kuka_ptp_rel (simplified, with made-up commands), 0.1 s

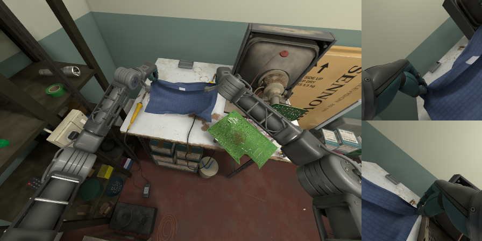R joints 78 22 -75 70 22 -54 59, 798 -104 887, 48 -3 -88, 88 3 48, 0, tips 16 40 125, 21 53 126, 3 46 125, -13 47 122. L joints 56 25 -32 69 35 -45 1, 808 233 872, 49 -2 -87, -83 29 -48, 0, tips 15 -40 125, 22 -52 126, 4 -49 126, -13 -47 122. Torso joints 167. Base. Head 8 55. Camera 231 10 1320, 57 8 -82, 14 -99 0

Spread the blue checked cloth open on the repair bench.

R: PTP_REL {A1 -0.22, A2 0.68, A3 0.30, A4 1.56, A5 3.09, A6 -2.17, A7 -1.52}
L: PTP_REL {A1 0.15, A2 0.34, A3 -0.20, A4 0.49, A5 1.02, A6 -3.16, A7 0.18}
